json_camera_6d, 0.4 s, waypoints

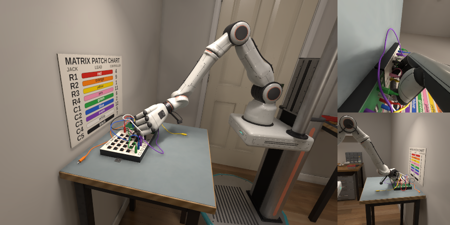R -172 96 770, -88 40 25, -11 34 -93, 3, tips 24 49 154, 25 84 156, 9 63 100, -14 59 89, -31 56 83. Base. Camera 413, 9 -94 -34
{"arm": {"position": [-0.172, 0.096, 0.770], "rotation": [0.455, 0.852, 0.258, -0.107, 0.340, -0.934], "gripper": 0.003, "thumb": [0.024, 0.049, 0.154], "index": [0.025, 0.084, 0.156], "middle": [0.009, 0.063, 0.100], "ring": [-0.014, 0.059, 0.089], "little": [-0.031, 0.056, 0.083]}, "base": [0.000, 0.000, 0.000]}

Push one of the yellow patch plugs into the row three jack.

{"arm": {"position": [-0.174, 0.081, 0.765], "rotation": [0.433, 0.864, 0.257, -0.105, 0.332, -0.937], "gripper": 0.007, "thumb": [0.025, 0.046, 0.155], "index": [0.025, 0.086, 0.157], "middle": [0.008, 0.062, 0.109], "ring": [-0.014, 0.058, 0.093], "little": [-0.030, 0.056, 0.084]}, "base": [0.000, 0.000, 0.000]}
